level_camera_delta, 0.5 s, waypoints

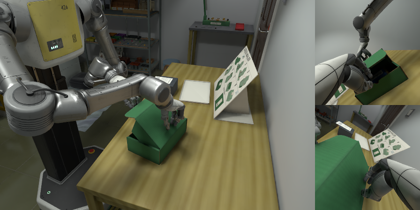R 52 527 687, 0 100 0, 66 0 75, 21, tips 15 31 135, 25 69 135, 7 69 135, -11 44 71. L -111 502 788, 38 90 -24, -76 44 47, 7, tips 17 -39 134, 26 -62 135, 6 -62 136, -11 -44 71. Base. Camera 1403, 0 54 84, 100 0 0

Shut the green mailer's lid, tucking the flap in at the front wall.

R491510506500500500501t500500500i501502500m500501501r500500500 L488538508501500501501t500500500i500500500m500498500 B500500500
